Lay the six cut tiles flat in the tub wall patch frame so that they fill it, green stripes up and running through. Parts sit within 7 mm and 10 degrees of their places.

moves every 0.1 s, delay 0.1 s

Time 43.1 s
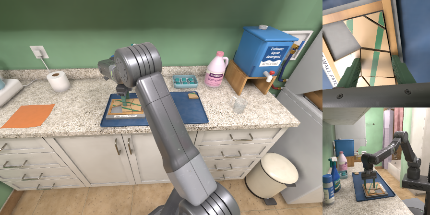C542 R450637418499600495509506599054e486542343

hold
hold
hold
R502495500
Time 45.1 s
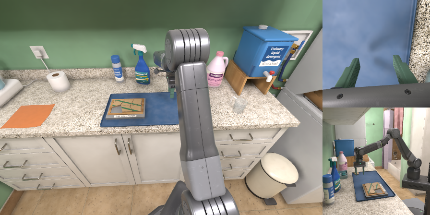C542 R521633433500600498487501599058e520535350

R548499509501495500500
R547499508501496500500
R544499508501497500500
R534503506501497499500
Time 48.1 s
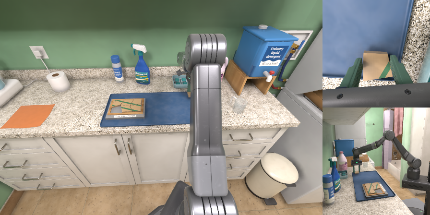C542 R545635438500600501479499598048e529537353

R456489485500500501500
R450494484501500501500
R449498482
R448499482
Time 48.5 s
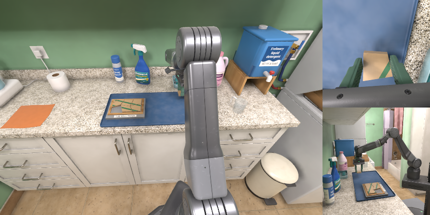C542 R525631431500600502479498598048e520532346

R448499483501500500500
R449499482
R449498482501500501500
R449498482
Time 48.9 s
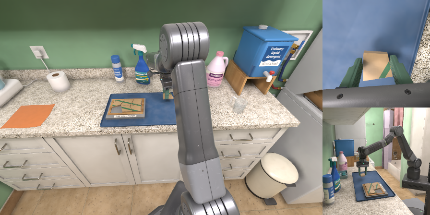C542 R502631424500600503479497598048e510529340

R448499483
R448500483501500501500
R449499483
R449498482
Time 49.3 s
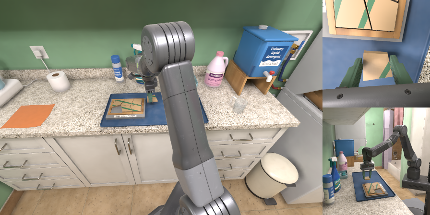C542 R479631417499600504479496598048e501529335

R449499482501500500500
R449500483
R449499483501500501500
R450499484
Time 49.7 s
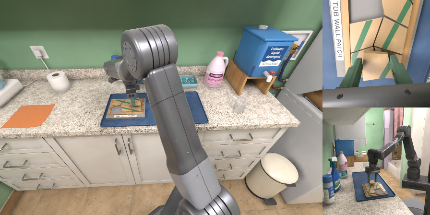C542 R456631410500600505479495598048e491531332

R454499485
R464501487
R476503491501500501500
R488504496
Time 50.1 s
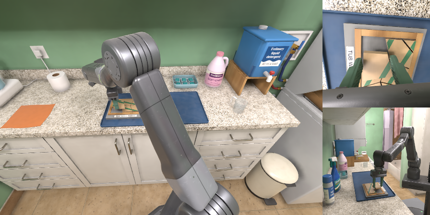C542 R437632404499600506479494598048e483534329

R497504498500500500500
R500502499
hold
hold
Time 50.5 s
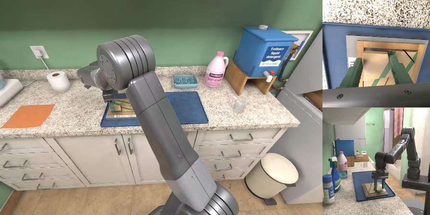C542 R435633403499600506479494598048e482534330

hold
hold
hold
R502499500
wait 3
R501502500
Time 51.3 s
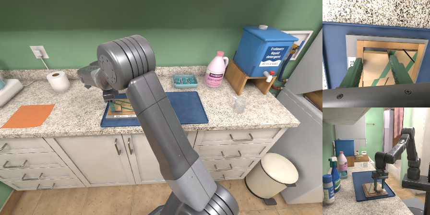C542 R435633404499600506479494598048e482534330

R501505500499500500500
R501506500
R501506499
R501505499
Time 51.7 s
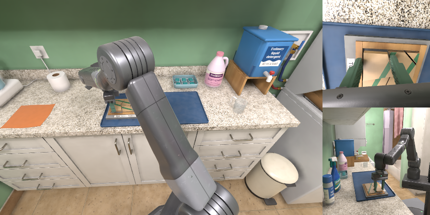C542 R436636404499600505479495598048e481535331

R501504499
R500502499
R500501499500500500510
R500500500500500500507
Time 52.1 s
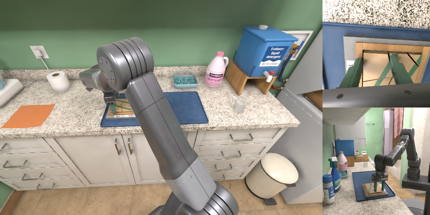C542 R436637404499600505479495598048e481536331

R501500500
hold
hold
hold
hold
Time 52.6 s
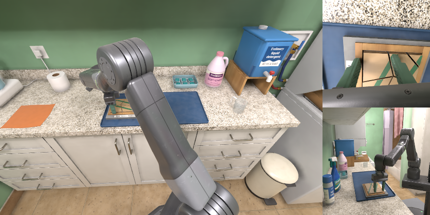C542 R436638404499600505479495598055e481536331

hold
R501494499
R501487498
R503478495
R506472492499500500540
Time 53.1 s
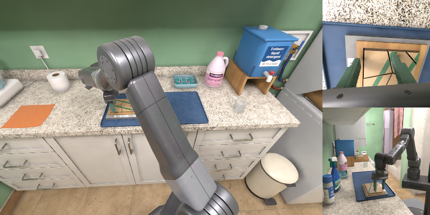C542 R436632403499600505479495598055e483534329

R509466486499500500540
R512463482499500500540
R514461479498500499540
R514463479498500499540
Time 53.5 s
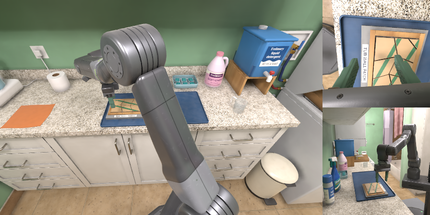C542 R441616396499600503479497598085e489525322

R512469481498500500525
R511475484498500500500
R508484490
R504493494
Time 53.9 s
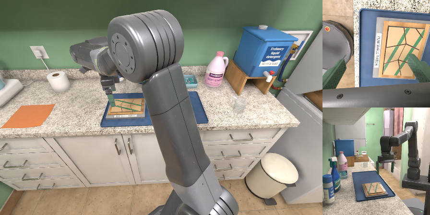C541 R445606389499600501479499598110e495520315

hold
R501499499
hold
hold
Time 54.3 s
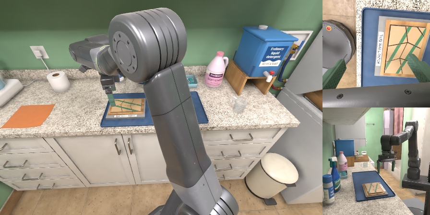C541 R445605388500600501479499598110e496520315

hold
hold
hold
hold
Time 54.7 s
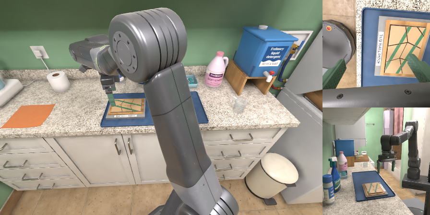C541 R445605389500600501479499598110e496520315

hold
hold
hold
hold
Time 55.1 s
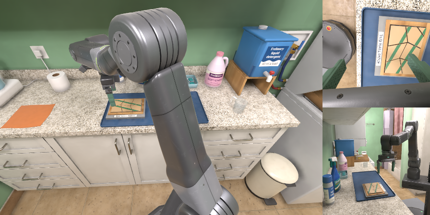C541 R445605389500600501479499598110e496520315

done
